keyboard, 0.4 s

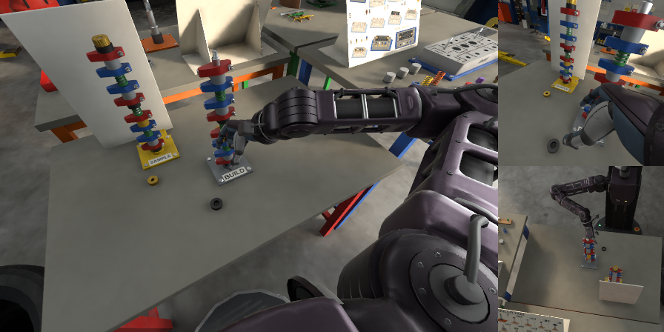R -54 362 315, -44 87 -23, -46 0 89, 38, tips 13 5 105, 13 74 106, 6 36 62, -8 33 55, -18 32 50. Base. Head -28 52. Camera 1265, 0 79 61, 100 0 0

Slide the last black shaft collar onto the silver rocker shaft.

> a7 f93 s12 q1 x1
